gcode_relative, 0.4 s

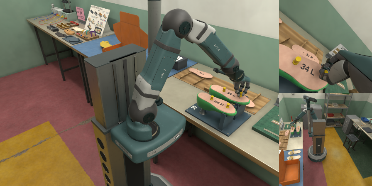R 196 532 141, 5 8 -100, 24 97 9, 0, tips 15 40 124, 24 51 124, 7 59 126. Base. Camera 558 -409 748, -65 52 -55, 64 77 -4

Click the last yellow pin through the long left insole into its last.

G91 G1 X-0.1 Y0.1 Z-8.0
M100 (middle) -0.2 -1.0 -0.8
